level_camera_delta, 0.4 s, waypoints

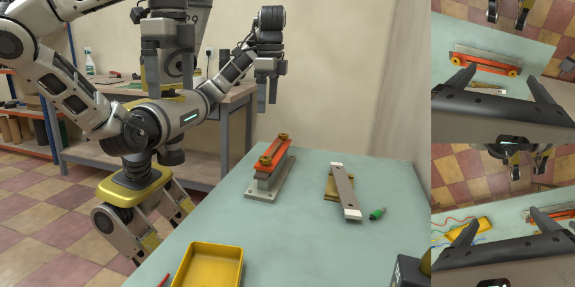R -84 85 560, 0 100 0, 40 0 91, 110. L 137 162 763, 0 100 0, 40 0 91, 110. Base. Camera 1197, 0 34 94, 100 1 0

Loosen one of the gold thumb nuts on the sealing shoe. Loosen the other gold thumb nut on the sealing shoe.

R499500500500500500500 L499500499500500500500 B500500545
